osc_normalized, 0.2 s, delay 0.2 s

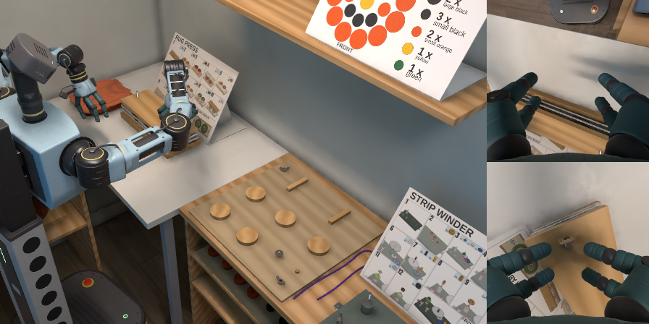R 552 -43 113, 0 0 -100, -84 54 0, 34, tips 19 -25 110, 19 25 109, -19 25 110, -19 -25 110. L 340 164 161, 3 -31 -95, 1 95 -31, 77, tips 19 47 131, 19 -47 131, -19 -47 131, -19 48 131. Base. Camera -531 -1308 1257, 59 51 -63, 66 -75 1

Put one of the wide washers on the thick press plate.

[-0.007, 0.003, 0.002, -0.001, 0.001, 0.048, 0.40, 0.000, 0.000, 0.000, 0.000, 0.000, 0.000, 0.000, 0.000, 0.000, 0.000, 0.000, 0.000, 0.000, 0.000, 0.000, 0.000, 0.000, 0.000, -0.39, 0.000, 0.000, 0.000, 0.000, 0.000, 0.000, 0.000, 0.000, 0.000, 0.000, 0.000, 0.000, 0.000, 0.000, 0.000]
